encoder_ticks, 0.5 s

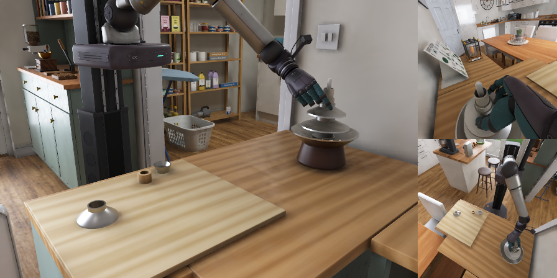R joints 1 70 34 77 56 -49 -4, 753 176 187, 58 36 -73, 55 -83 2, 38, tips 15 10 125, 15 82 126, 6 43 71, -10 42 61, -22 40 55. Torso joints 862. Camera 1086 -808 393, -59 75 -31, 79 62 0
2054,2847,2439,2927,2681,1491,2007,38,15,10,125,15,82,126,6,43,71,-10,42,61,-22,40,55,862

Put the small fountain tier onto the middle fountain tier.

2090,2787,2442,3014,2694,1472,2026,31,15,17,124,15,77,125,6,43,74,-10,40,65,-22,39,59,862
